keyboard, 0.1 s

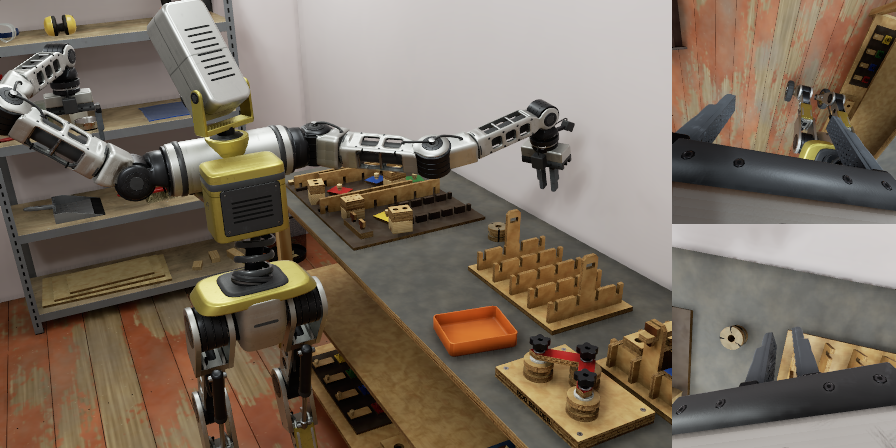R 511 673 1692, 20 96 22, 73 0 -69, 21. L -682 492 1707, 0 100 0, 92 0 40, 110. Base. Camera 1713, -2 41 91, 100 6 0

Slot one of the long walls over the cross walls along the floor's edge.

B 18 0 0.0
